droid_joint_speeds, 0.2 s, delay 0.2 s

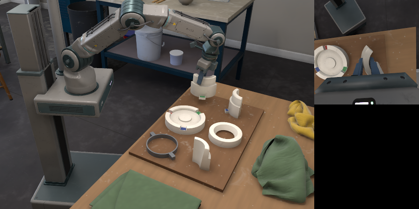R joints 25 47 38 75 -21 76 40, 630 -8 936, -18 10 -98, 46 89 0, 20. Torso joints 472. Base. Camera 533 -1280 1615, -7 84 -54, 100 9 1

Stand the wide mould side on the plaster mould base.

[0.00, 0.00, 0.00, 0.01, 0.00, 0.00, 0.00, 1.00, 0.000, 0.000, 0.000, 0.00]
